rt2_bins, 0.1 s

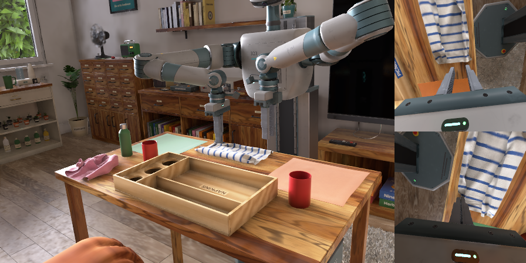R 383 -120 25, 0 0 -100, 99 10 0, 2. L 403 127 92, 0 0 -100, -100 -2 0, 35. Base. Camera 1450 696 460, -72 -63 -28, -65 76 -6

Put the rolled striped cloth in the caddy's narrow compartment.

0 128 128 127 128 128 128 249 128 128 128 128 128 128 186 128 128 128
